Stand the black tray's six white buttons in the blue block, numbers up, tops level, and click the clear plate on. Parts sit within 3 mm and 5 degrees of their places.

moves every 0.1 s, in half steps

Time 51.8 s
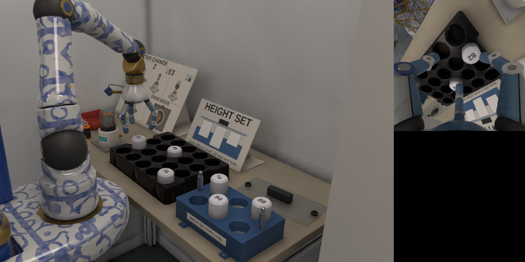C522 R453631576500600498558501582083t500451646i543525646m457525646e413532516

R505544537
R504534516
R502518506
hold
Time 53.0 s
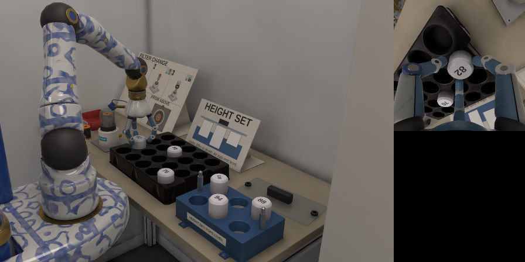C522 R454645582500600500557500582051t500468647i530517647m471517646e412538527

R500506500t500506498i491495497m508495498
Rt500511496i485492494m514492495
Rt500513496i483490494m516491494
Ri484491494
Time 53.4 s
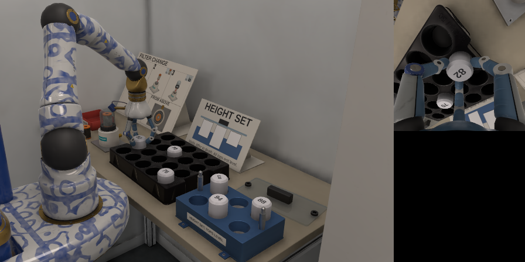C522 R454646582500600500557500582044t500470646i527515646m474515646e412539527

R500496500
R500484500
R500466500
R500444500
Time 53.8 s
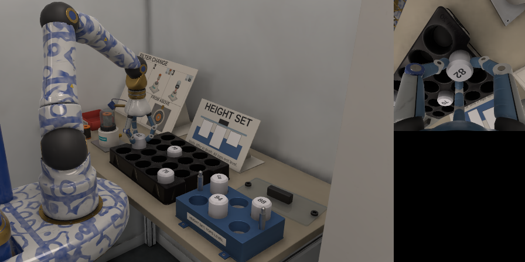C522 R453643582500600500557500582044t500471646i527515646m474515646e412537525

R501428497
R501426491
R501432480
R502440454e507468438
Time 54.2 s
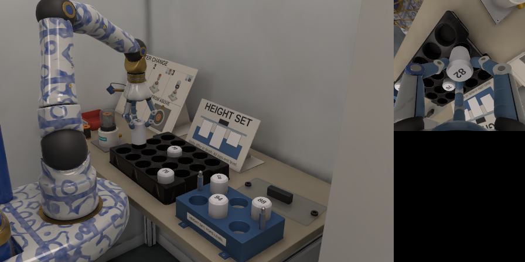C522 R454628580500600500557499582044t500471646i527515646m474515646e414532517

R505446428e515462415
R510454407
R515464398
R524474397
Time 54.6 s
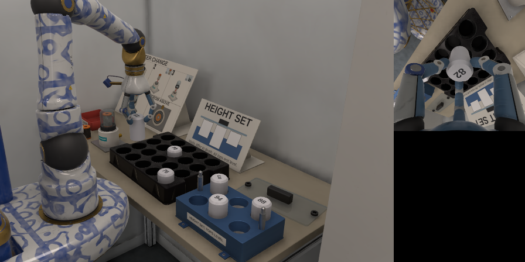C522 R455619562500600501557499582044t500471646i527515646m474515646e421524495

R529480395498500501500
R536486395
R540490395
R543492399
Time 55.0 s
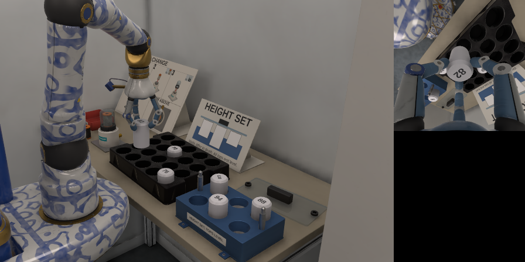C522 R462616541500600501557499582044t500471646i527515646m474515646e438524468

R548496401e535526399
R556500404e523528413
R561502407e510528424
R565506412e502526435
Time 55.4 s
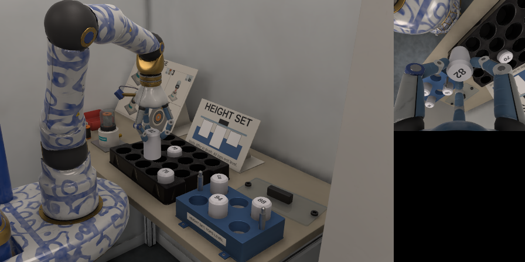C522 R473615520500600501557499582044t500471646i527515646m474515646e443530448

R569510415e500524449
R574514419e502520459
R576518425e506516470
R580522429e514514480
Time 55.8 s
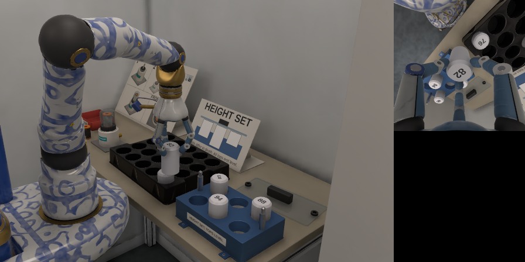C522 R488618503499600501558500582044t500471646i527515646m474515646e444535438

R581528438i484492494m516493494e521514488
R575534451e528514496
R563538464
R541534478
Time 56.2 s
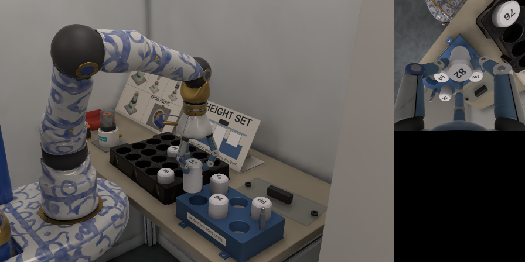C522 R503626492499600500558500582044t500471646i527515646m474515646e451539436

R520528490
R507516497
hold
hold
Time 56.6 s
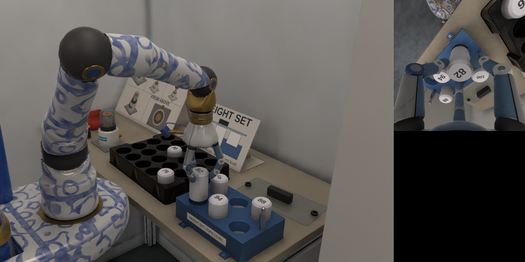C522 R506630491500600500558500582044t500471646i527515646m474515646e453539436

hold
R499506503
R499514503
R499518503
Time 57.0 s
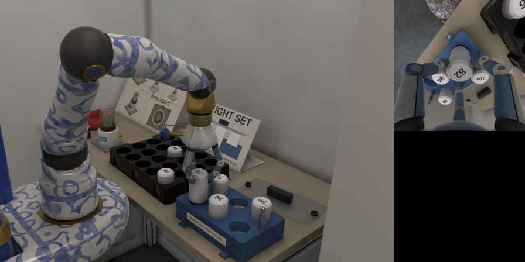C522 R506632491500600500558500582044t500471646i527515646m474515646e453539437

R499518503499500498500
R499520503
R498526501
R499532498
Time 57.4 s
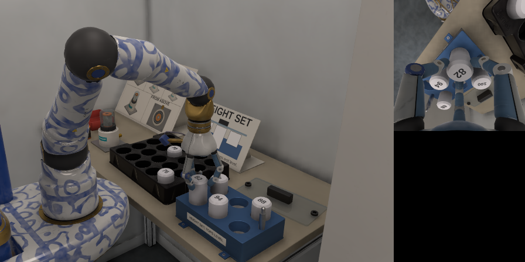C522 R505637491501600499558500582044t500471646i527515646m474515646e455540438

R500534500
R500528500
R500518500
R500508500499500498500
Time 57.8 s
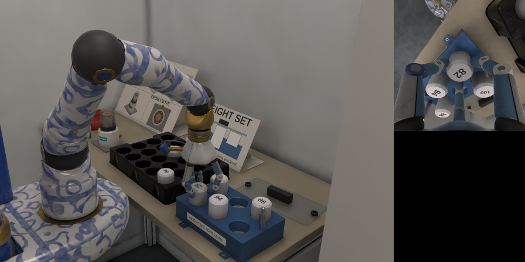C522 R506642491501600499558500582044t500471646i527515646m474515646e458541438

hold
hold
Rt500508498i487495496m512494496
R500498500t500503499i496498499m504498499
R500496500t500499500i501500500m499500500
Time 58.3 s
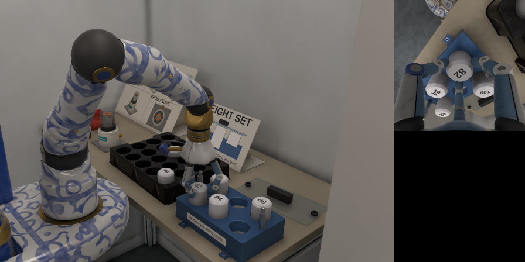C522 R506642491501600499557500582045t500470646i528516646m474515646e458541438

R500492500t500499500i501500500m499501500
R500482500t500498500i501501500m499501500
R500470500t500498500i501501500m498501500
R498458501501502502500t500494500i505503500m495503500
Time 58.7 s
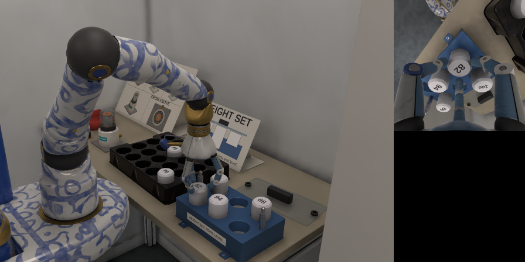C522 R506637491501600499558500582050t500467646i529517646m471517646e456540438

R496450506501504502500t500488500i510506500m490506500e480490499
R484446521500510500500t500484500i513508500m487508500e478484510
R470452541500518500500m489506500
R456466559501526502500
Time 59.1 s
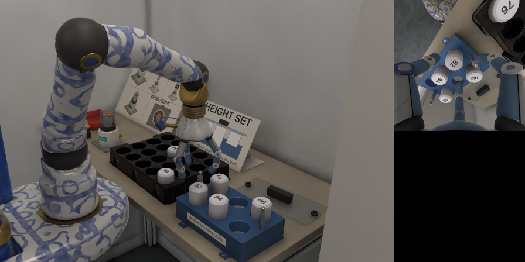C522 R501627497501600499565500576080t500452646i542524646m459524646e451536440

R449480568501532502500
R446498572501534502500
R444512572501534502500e488474560
R445528570503532501500
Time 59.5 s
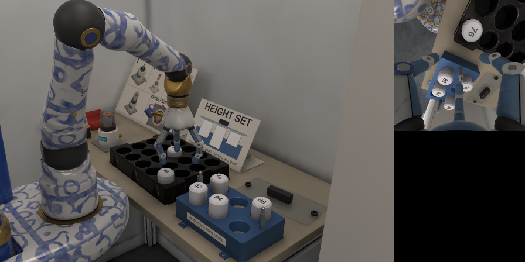C522 R490627513501600499582500558083t500451646i543525646m457525646e446529453

R448538566503530501500
R458544554503526501500
R470546541503520501500
R485540523503512501500
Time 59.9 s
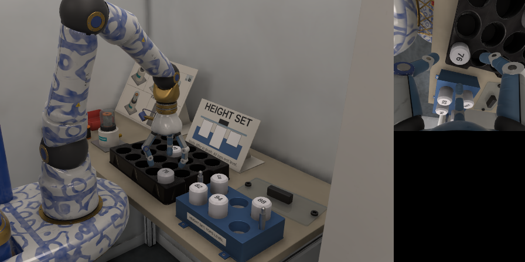C522 R482636523500600499590500543083t500451646i543525646m457525646e445526468

R493532509
R498518501
hold
hold
hold
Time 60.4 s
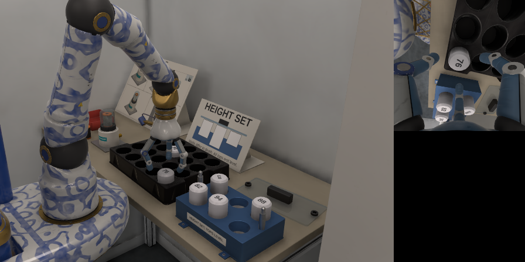C522 R482639523500600500590500543083t500451646i543525646m457525646e447526470

R500512500t500506500i495497500m505497500
R499526498t500511500i490494500m510494500
R497534499t500512500i490494500m511494500
R499534498t500511500i490494500m510494500
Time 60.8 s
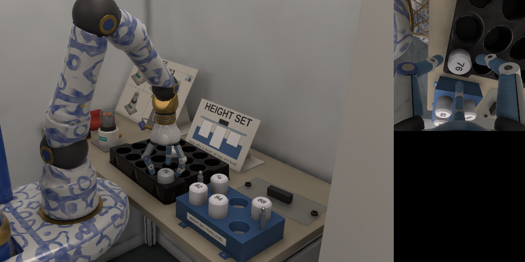C522 R481644523500600500590500543065t500460646i535521646m465520646e451527471

R500526500t500511500i490494500m510494500
R500516500t500501500i498499500m502499500
Rt500505499i493496498m508496498
R500502500t500509497i487493495m512493495
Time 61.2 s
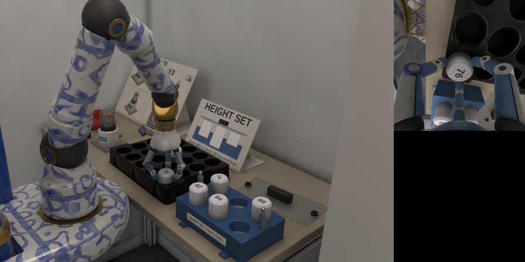C522 R481648523500600500590500543049t500467646i528516646m472516646e455528472

Rt500514496i483490494m517490494
hold
R500496500
R500484500m515492494
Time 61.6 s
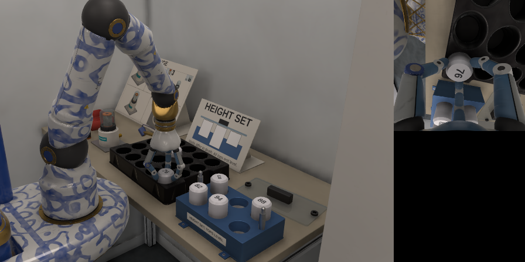C522 R481648523500600500590500543044t500470646i526515646m474514646e455528472

R500468500
R500448500
R501432497
R504428494e449488476
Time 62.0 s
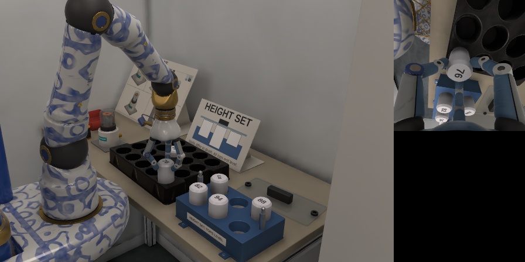C522 R481638523500600500590500543044t500470646i526515646m474515646e445525470

R508430486e473500457
R523432466e492510433
R539436445e499516423
R553446429e502518431
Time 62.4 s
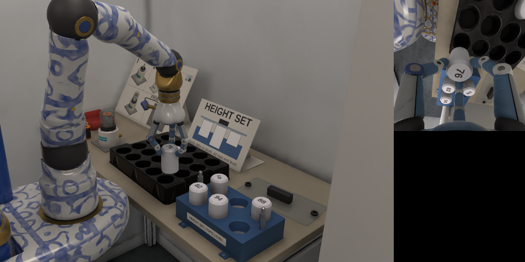C522 R486624516500600500590500543044t500470646i526515646m474515646e442527457

R559460425e502516444
R565472422e505516456
R566480420e506516464
R570488418e512516468
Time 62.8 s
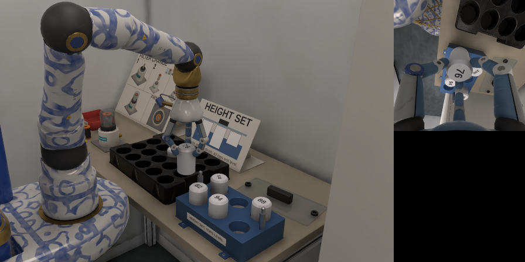C522 R499617500500600501590500543044t500470646i526515646m474515646e442530447

R572492418e517518472
R573498420e524520472
R573504420e527522471
R573510420e532526471
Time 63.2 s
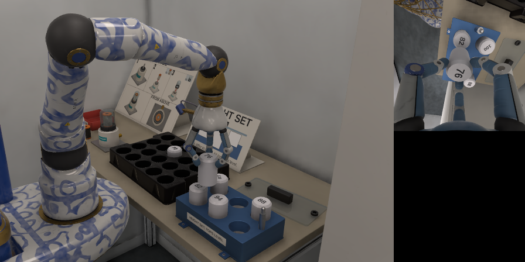C522 R513616483499600501590500543044t500470646i526515646m474515646e447535440

R571514420e536530470
R569522423
R565532429
R550544445
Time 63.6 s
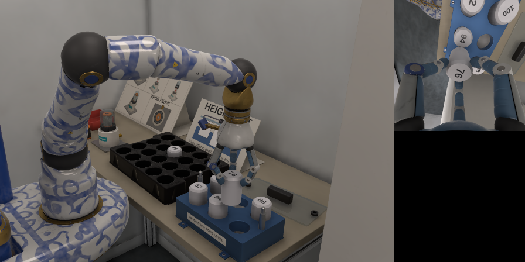C522 R527621467499600501591501543044t500470646i526515646m474515646e456542434

R531552463
R516548479
R506536493
R502520499
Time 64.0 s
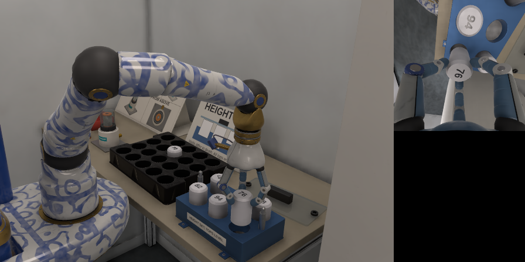C522 R531630462499600500590501543044t500470646i526515646m474515646e460547431

hold
R500500500
hold
R500500500
R498506501
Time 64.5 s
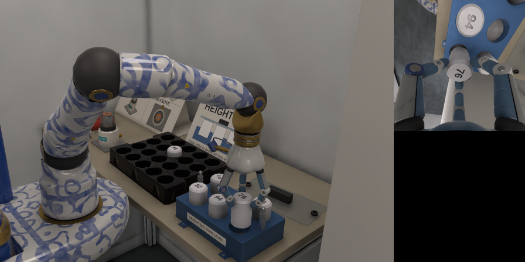C522 R531631462500600500591500543044t500470646i526515646m474515646e460547430

R496512500
R496516500
R497518499
R500520500499500498500
